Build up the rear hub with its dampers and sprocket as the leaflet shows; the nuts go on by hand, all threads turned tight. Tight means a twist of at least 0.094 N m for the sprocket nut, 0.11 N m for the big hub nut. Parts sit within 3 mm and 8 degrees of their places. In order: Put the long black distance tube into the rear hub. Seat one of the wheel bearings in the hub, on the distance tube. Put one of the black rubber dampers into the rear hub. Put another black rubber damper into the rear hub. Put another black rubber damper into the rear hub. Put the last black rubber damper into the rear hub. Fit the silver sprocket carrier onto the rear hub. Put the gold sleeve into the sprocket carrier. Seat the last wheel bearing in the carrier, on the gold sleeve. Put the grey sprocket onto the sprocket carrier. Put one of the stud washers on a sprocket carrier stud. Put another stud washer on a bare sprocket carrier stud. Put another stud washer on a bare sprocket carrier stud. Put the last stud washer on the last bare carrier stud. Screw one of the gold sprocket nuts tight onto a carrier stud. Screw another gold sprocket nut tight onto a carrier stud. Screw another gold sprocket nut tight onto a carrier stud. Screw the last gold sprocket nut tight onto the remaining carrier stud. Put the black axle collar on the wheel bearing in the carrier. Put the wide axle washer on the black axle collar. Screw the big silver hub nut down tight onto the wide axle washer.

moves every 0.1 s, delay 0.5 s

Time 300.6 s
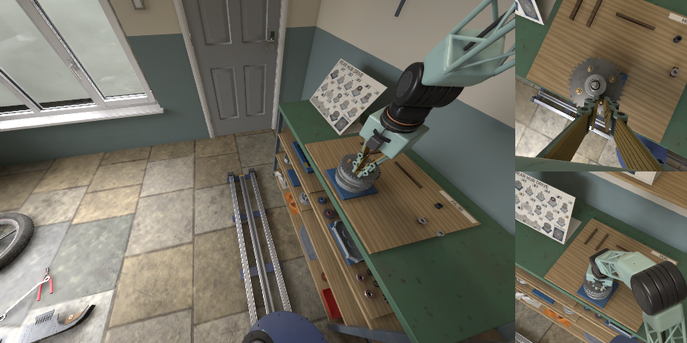C550 R599625358510599514543509410013e566455270

hold
R500500500499500500500
hold
R500501501500500500500
R500500500
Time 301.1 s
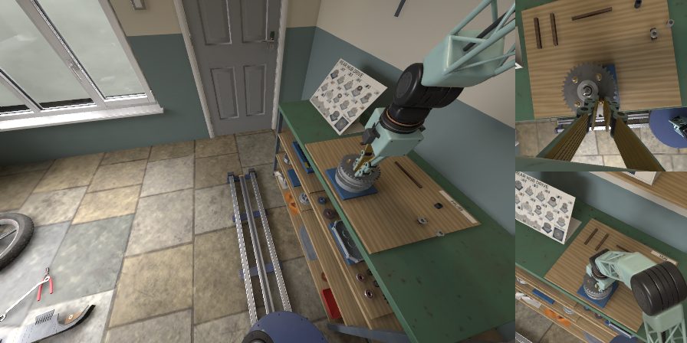C550 R599625358510598515495515401013e566455269

hold
R500500500500497500500
R500500500499487498500
R500500500497475496500
R500500500497466495500
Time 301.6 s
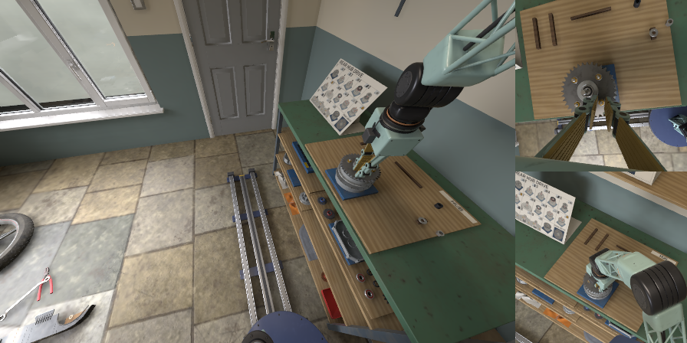C550 R599625358510598514494515401019e566456270

R500500500496462495500
R500500500496461494500
R500500500496461494500
R500500500496460494500
R500500500496460494500
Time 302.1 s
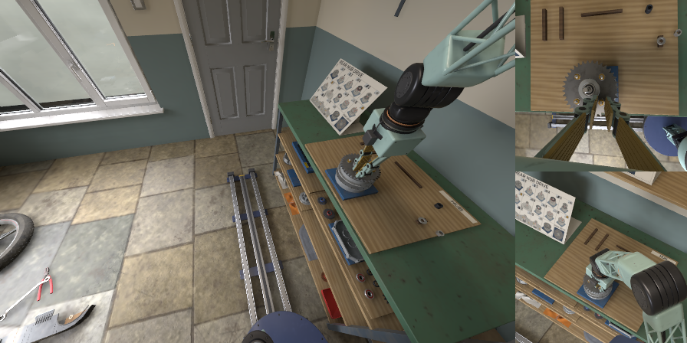C550 R599625358510598514514513402019e566455270

R500500500496461494500
R500500500496461494500
R500500500496461494500
R500500500496461495500
R500500500496460495500
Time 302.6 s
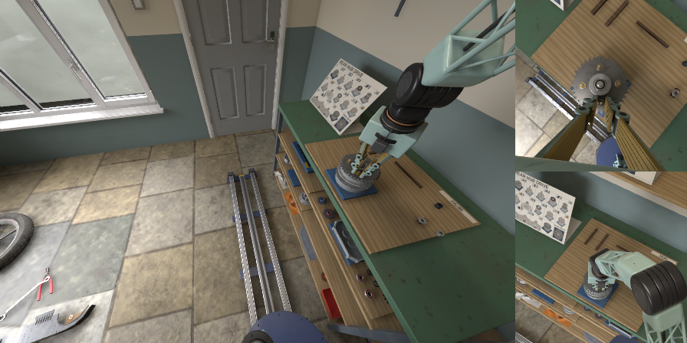C550 R599625358510598514577502436019e566456270

R500500500496460494500
R499500500496461494500
R500500500496461494500
R500500500496461494500
R500500500496461495500
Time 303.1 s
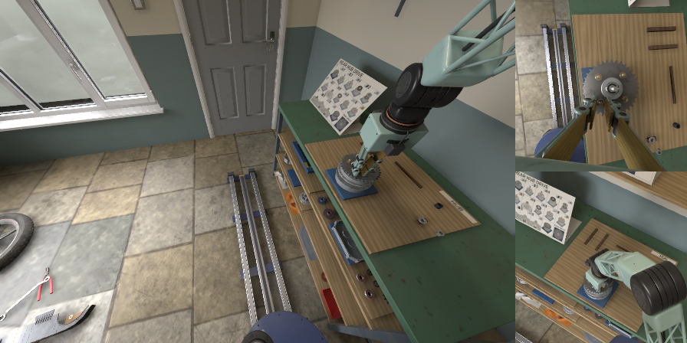C550 R599625358510598514599489505019e566456270

R500500500496461495500
R500500500497460494500
R500500500497460494500
R500500499496461494500
R500500500496461494500
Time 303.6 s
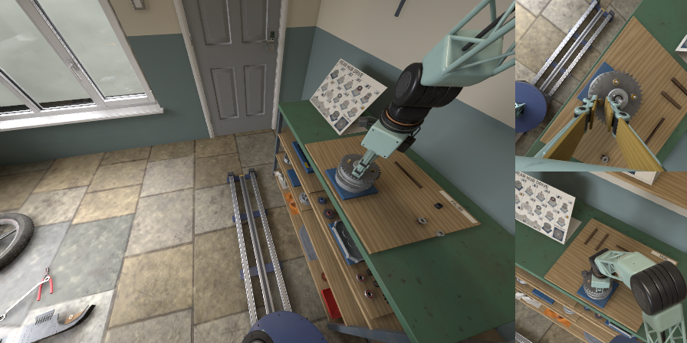C550 R599625358510598514568483571019e566456270

R500500500496460494500
R501500500496461494500
R500500500496461495500
R500500500496462495500
R500500500497468495500
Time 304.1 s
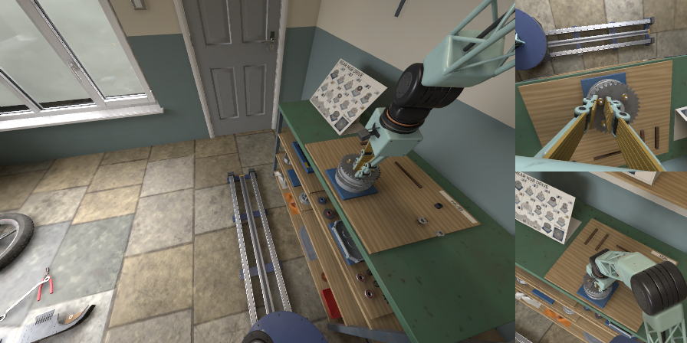C550 R599625358510598515500485599019e566455270

R500500500498476496492
R500499500499486498500
hold
R500500500
hold
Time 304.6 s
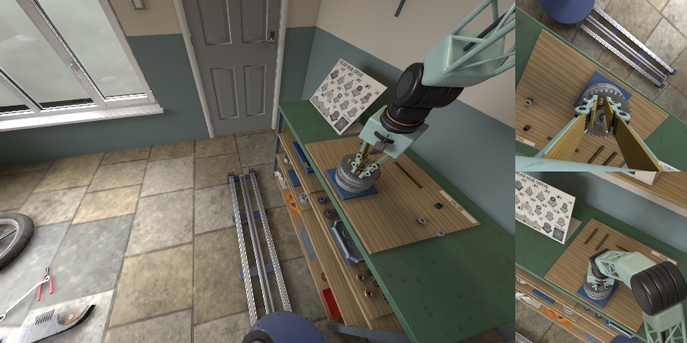C550 R599625358510599514432496573019e566456270

hold
R500500500501512502500
R500500500502525504500
R500500500503534505500
R500500500504538505500
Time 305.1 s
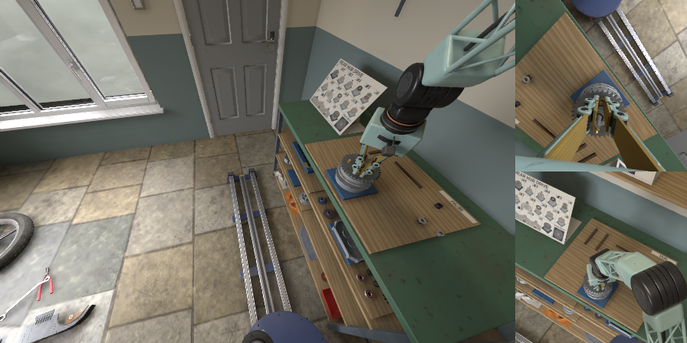C550 R599625358510598515416500555013e566455269

R500500500504539505500
R500500500504539506500
R500500500504540506500
R500500500504540506500
R500500500504539506500
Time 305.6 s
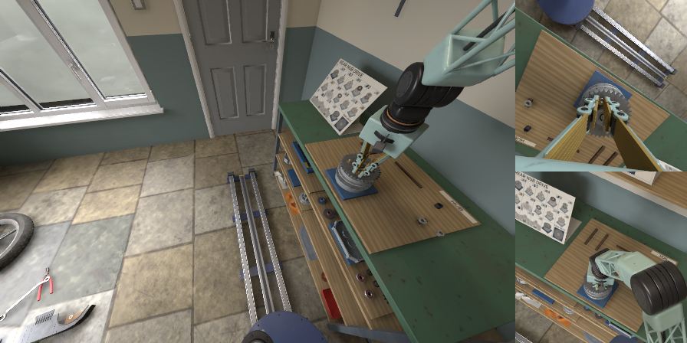C550 R599625358510599514444494582013e566456270

R500500500504539506500
R500500500504539506500
R500500501504540505500
R500500501504540505500
R500500501504539506500
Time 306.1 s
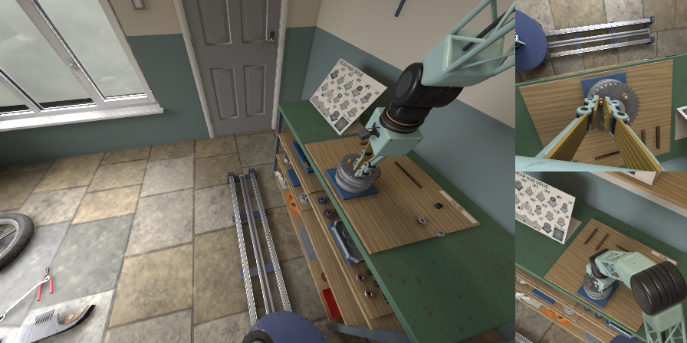C550 R599625358510599514516484598013e566455270

R500500501505539506500
R500500501504539506500
R500500501504539506500
R500501500504539506500
R500501500504540506500
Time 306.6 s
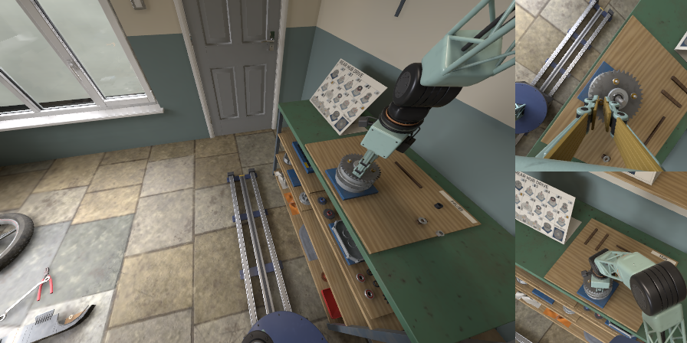C550 R599625358510598514579483559013e566455270

R500500500504540506500
R500500500504539506500
R500500500504539505500
R500501500504539505500
R500500500504539506500
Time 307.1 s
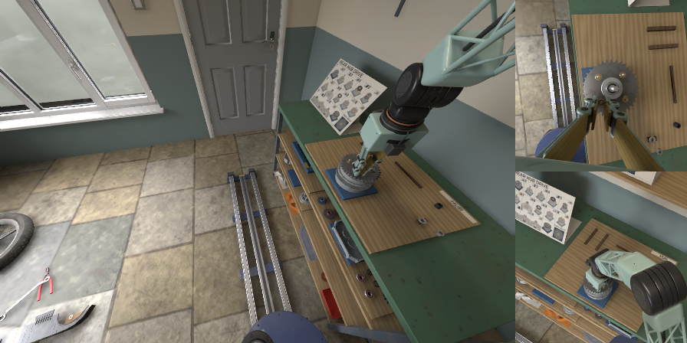C550 R599625358510598514599492489013e566456270

R500500500504540506500
R500500500504540506500
R500500500504539506500
R500500500504533505500
R500500500503525504506
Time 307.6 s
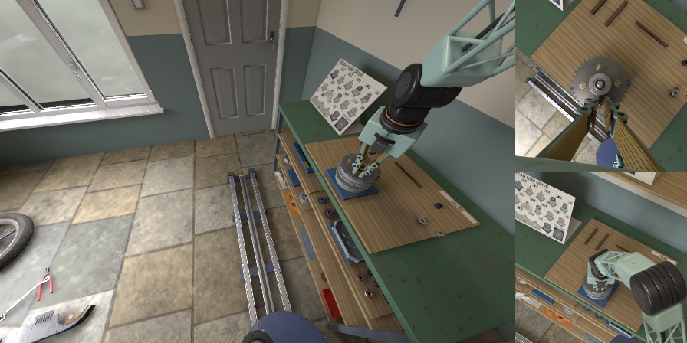C550 R599625358510598514566504425013e566455270

R500500500502514502500
hold
hold
R500500501500500500500
hold
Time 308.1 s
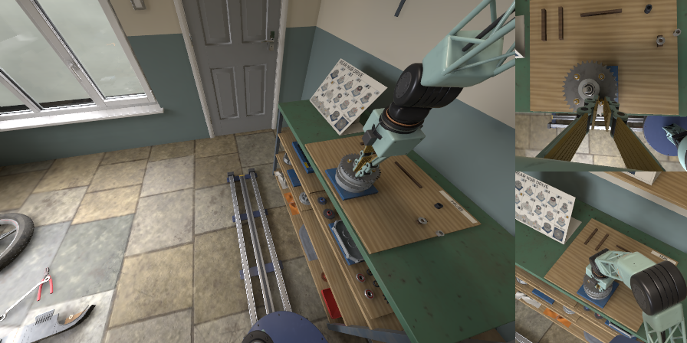C550 R599625358510598514503514401013e566456270

hold
hold
R500500500499488498500
R500500500497475496500
R500500500496466495500
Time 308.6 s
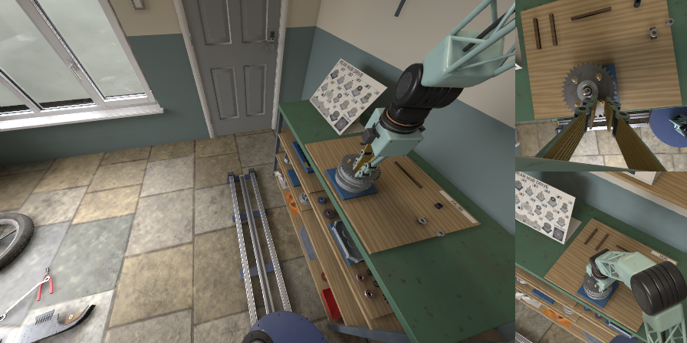C550 R599625358510598515494515401019e566455270

R500500500496462495500
R500500499496461495500
R500500500496461494500
R500501500496461494500
R500500500496461494500
R500500500496460494500
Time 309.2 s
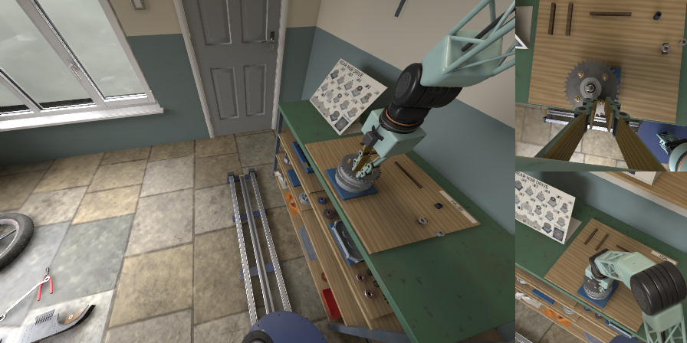C550 R599625358510598514526511404019e566456270

R500500500496460495500
R500500500496461495500
R500500500496461494500
R500501500496461494500
R500500500496461494500
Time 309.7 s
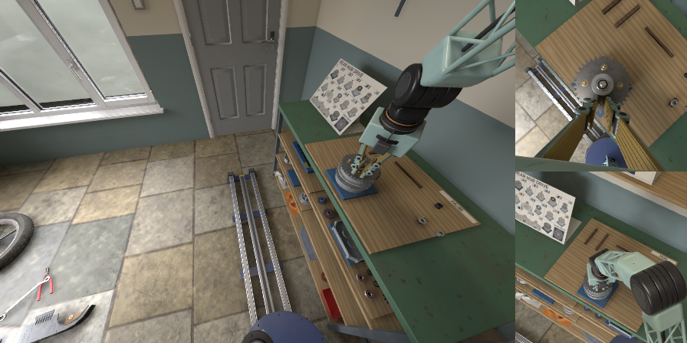C550 R599625358510598514584499447019e566456270

R500500500496460494500
R500500500496460494500
R501500500496461495500
R500500500496461495500
R500500500497461494500
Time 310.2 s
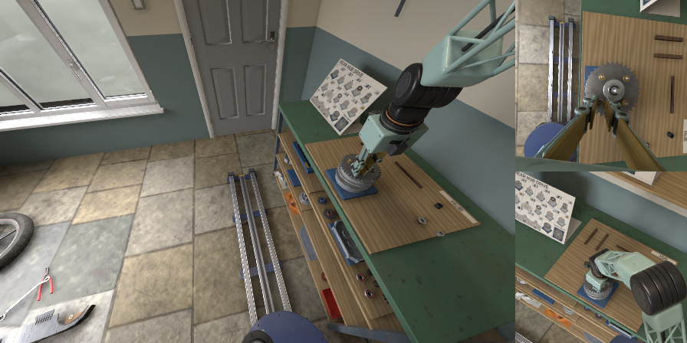C550 R599625358510598514598488518019e566456270

R499500500497461494500
R500500500496461494500
R500500500496460494500
R500500500496460494500
R500500500496461494500
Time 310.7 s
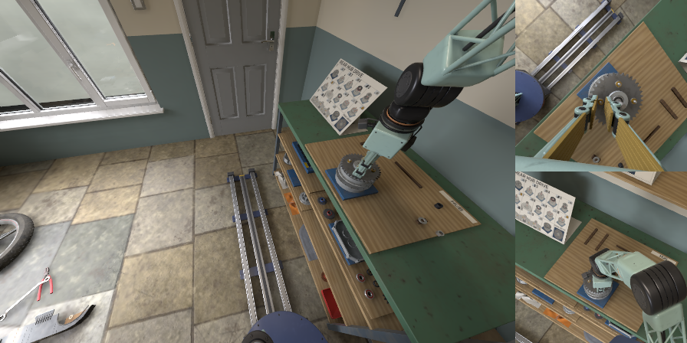C550 R599625358510599514557483580019e566456270

R500501500496461495500
R500500500496461495500
R501500500496461494500
R500500500497467495500
R500500500498475496492
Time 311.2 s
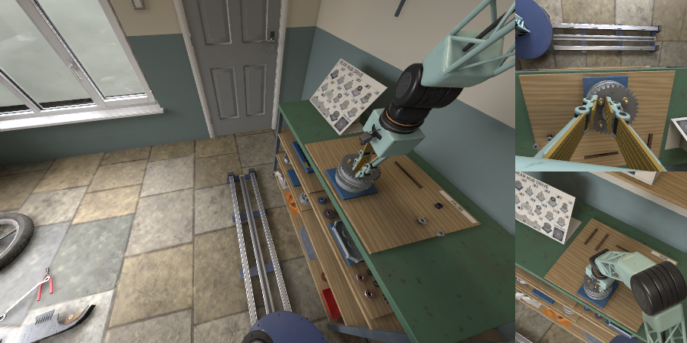C550 R599625358510598515486487598019e566455270

R500500500499485498500
hold
hold
hold
hold
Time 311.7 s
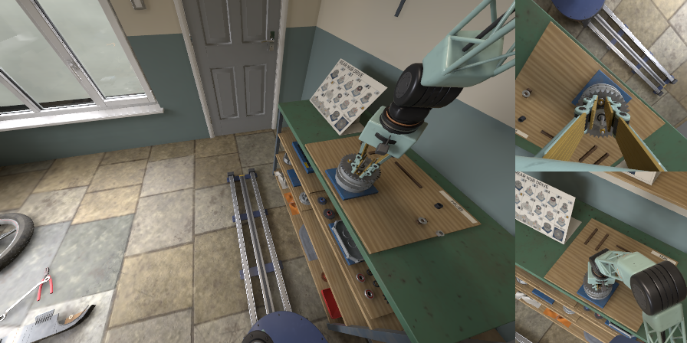C550 R599625358510598514425498566019e566456270

R500500500501512502500
R500500500502525504500
R500500500503534505500
R500500500504539505500
R500500500504541506500
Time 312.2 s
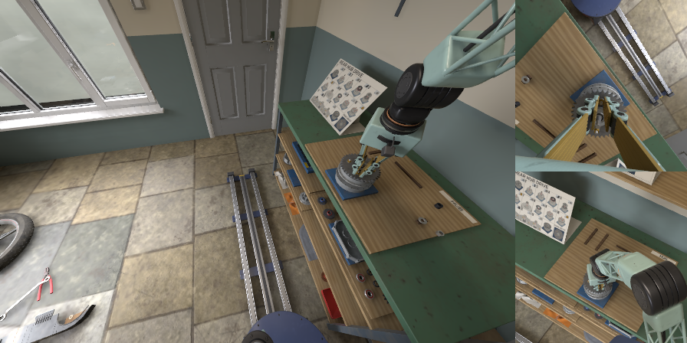C550 R599625358510598515417500555013e566455270

R500500500504541506500
R500500500504541506500
R500500500504541506500
R500500500505541506500
R500500500504541506500
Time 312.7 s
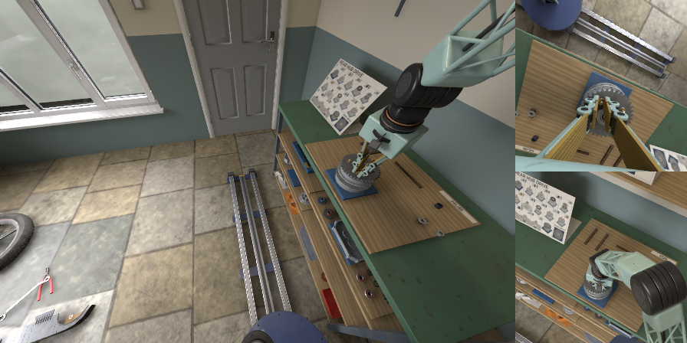C550 R599625358510598514457491590013e566456270

R500500500504541506500
R500500501504541506500
R500500501504541506500
R500500501504541506500
R500500500505541506500
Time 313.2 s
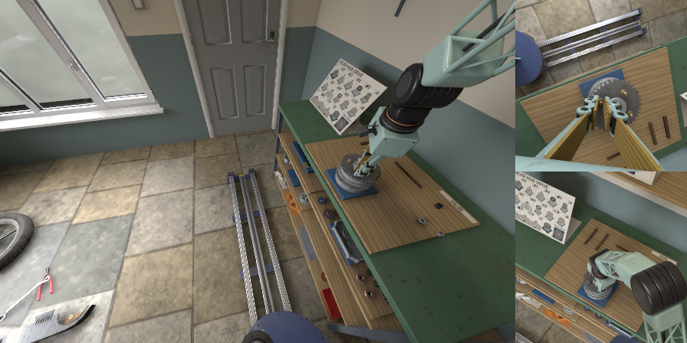C550 R599625358510598515533483593013e566455270

R500500500505540506500
R500500501504540506500
R500500501504541506500
R500500501504541506500
R500500500504541506500
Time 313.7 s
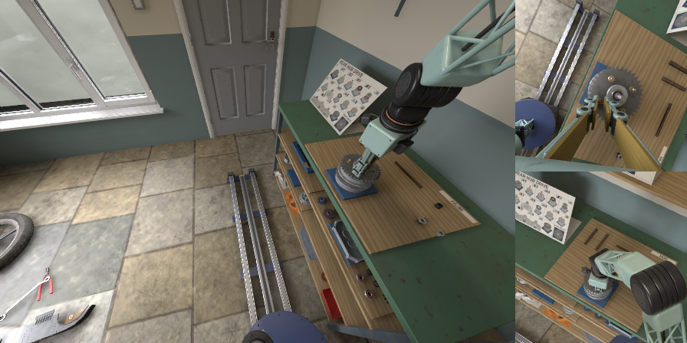C550 R599625358510599514590485541013e566456270

R500500500504541506500
R500500500505541506500
R500501500505541506500
R500501500504541506493
R500501500504541507493
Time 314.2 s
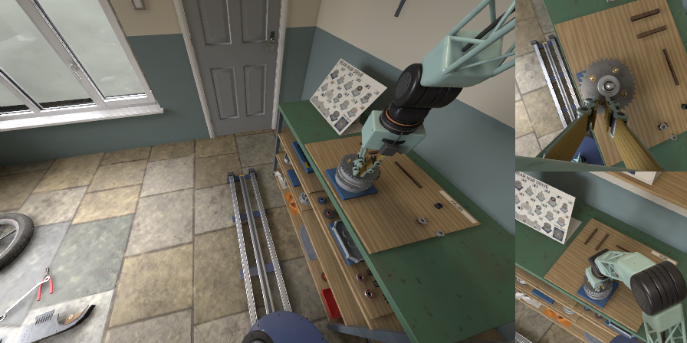C550 R599625358510598514594496466013e566456270

R500500500504541507493
R500500500504541506500
R500500500504540505500
R500500500503533505500
R500500500503524505500
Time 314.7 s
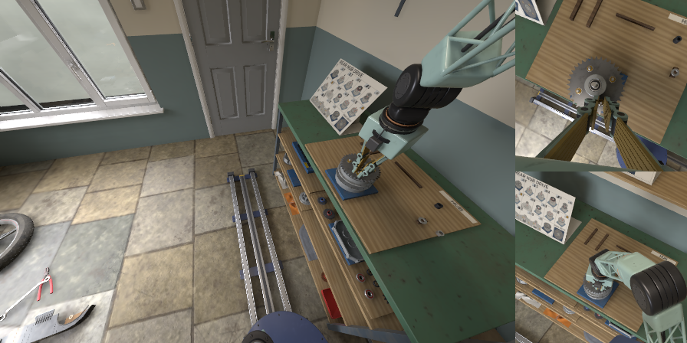C550 R599625358510598514543509410013e566455270

R500500500502514503500
hold
hold
hold
hold
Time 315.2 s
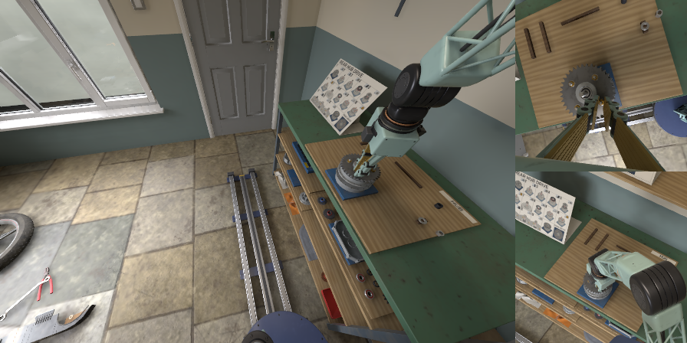C550 R599625358510599514477516404013e566456270

R500501500500500500510
R500501500500500500507
hold
hold
hold
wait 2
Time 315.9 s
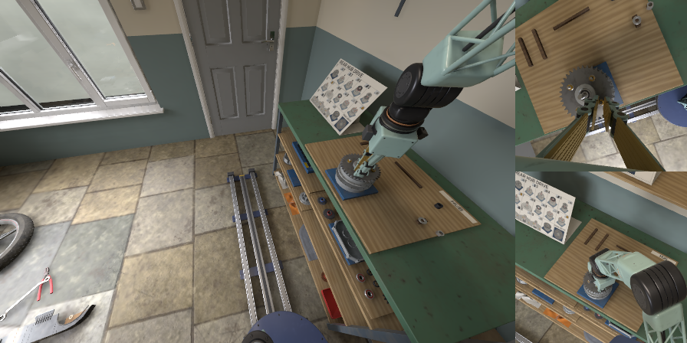C550 R599625358510599514470516406013e566456270

hold
R500491501
R502480500500500500517
R507469498500497500500
R516469497499492499500
R532486493497483499500
R546508489495476499500
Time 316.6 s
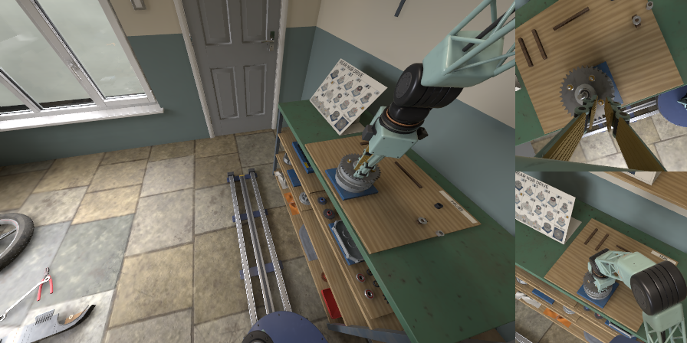C550 R599625358510599514469517406020e566456270

R554521488494474499500
R553521487495473498500
R555521487496472497500
R556522486496472497500
R556522486496472497500
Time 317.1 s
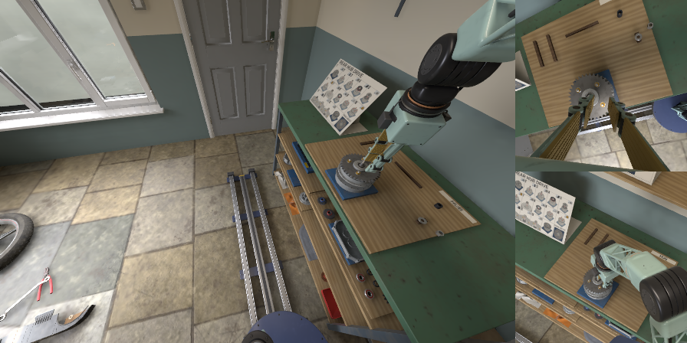C550 R606613357509599514482516403037e568452262

R557522485495471498500
R559523486496470498500
R559523486496470498500
R558523485496471498500
R557522486497472498500
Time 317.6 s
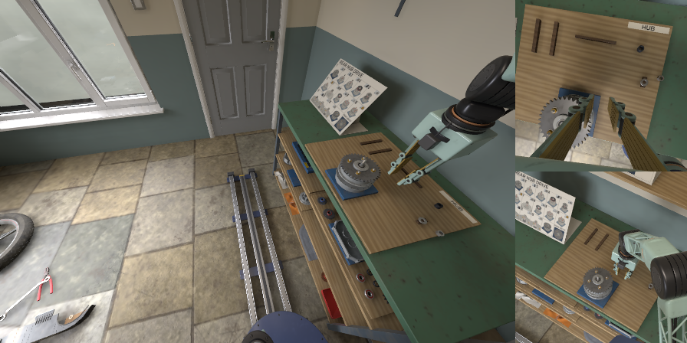C550 R635624350504599509533507406037e586460268

R551520488497475498500
R542517489498478499500
R530515493498484498500
R519514495499491498500
R508510499
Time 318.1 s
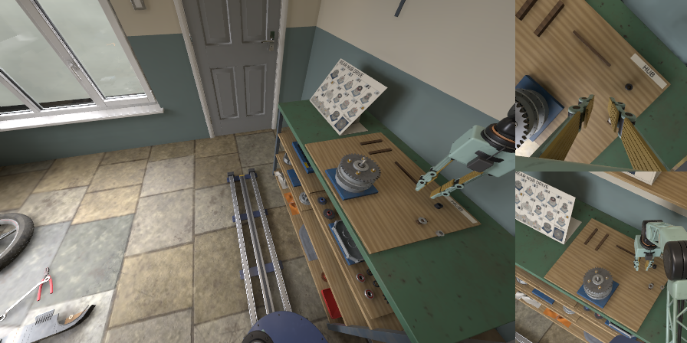C550 R665636342500600503578502437037e608471274

R503505499500499498500
hold
hold
hold
hold
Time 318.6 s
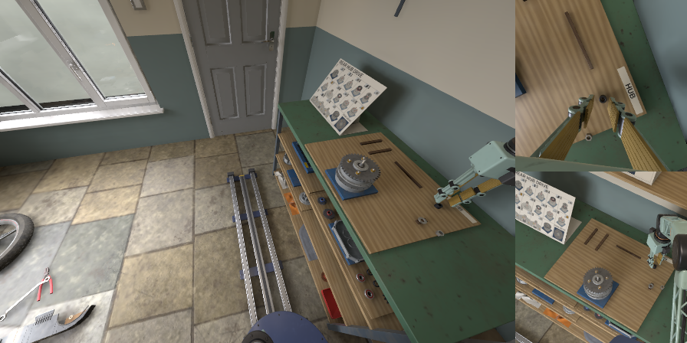C550 R685644338498600500595502468037e623482276

hold
R500506500
R500513500
R500515500
R500511500
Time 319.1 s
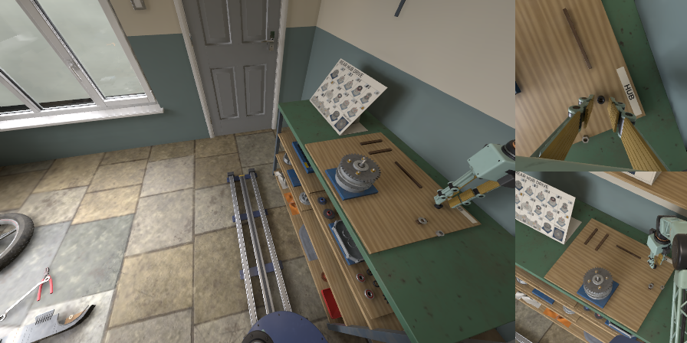C550 R685646338500600500595500468037e623482276

hold
R500502500
hold
R500500500500500500477
hold
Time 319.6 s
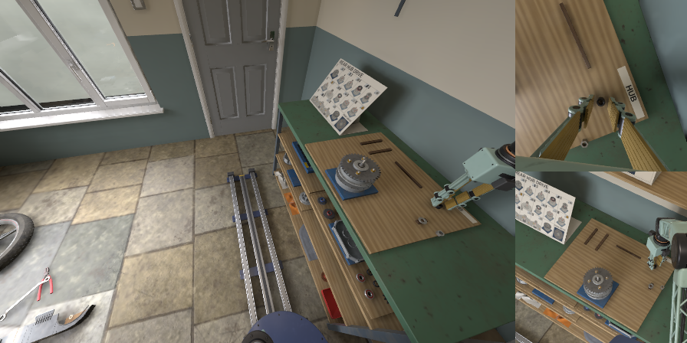C550 R685650338500600500595500468037e624484278

hold
hold
hold
hold
R500500500500500500492
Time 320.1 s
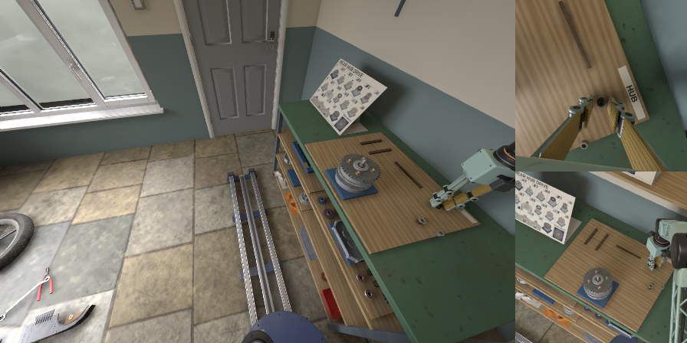C550 R685651338500600500595500468031e625484278

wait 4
R495494502
R488487505
R474480510
R462479514
R453475518
R449473520
R447472521
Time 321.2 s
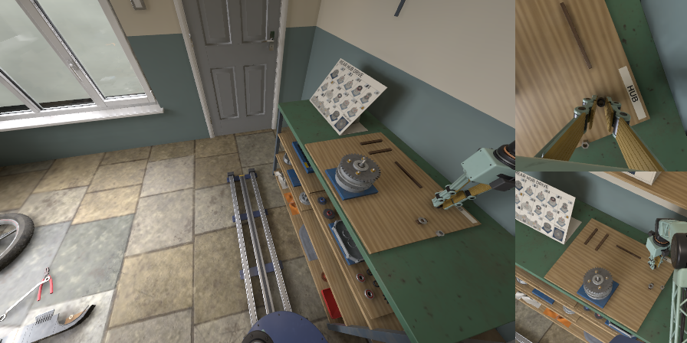C550 R684649338500600500595500468020e624484278

R447473521
R447473521
R447473521
R447473522
R447473522
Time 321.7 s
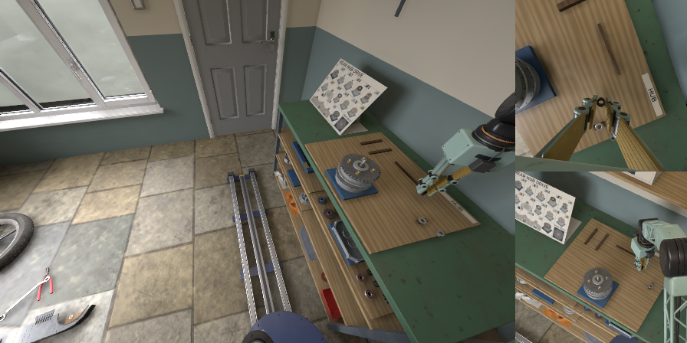C550 R662637347502600500595498468020e608474278

R447473521
R448473521
R452475520
R458480517
R472493511
